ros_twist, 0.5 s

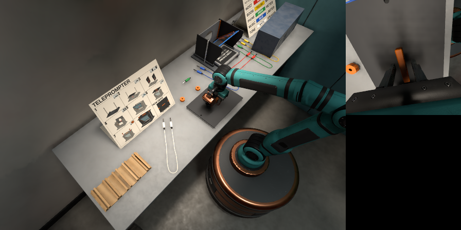R 405 -36 33, 0 0 -100, -98 20 0, 42. Base. Camera 216 742 1058, 29 -46 -84, -85 -53 0

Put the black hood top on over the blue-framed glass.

twist: {linear: {x: 0.001, y: 0.001, z: 0.008}, angular: {x: 0.00, y: 0.00, z: 0.00}}
gripper: {position: 0.000}
cmd_vel: {linear: {x: 0.000, y: 0.000}, angular: {z: 0.000}}
